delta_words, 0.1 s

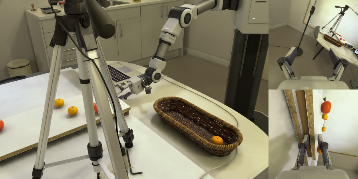R -100 551 1014, -82 26 -52, -22 -97 -14, 27. L 968 424 893, -75 13 -65, -64 -41 65, 96. Camera 612, -2 45 89, 100 4 0

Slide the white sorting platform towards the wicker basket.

R right 0 close 18 L tipaway 0
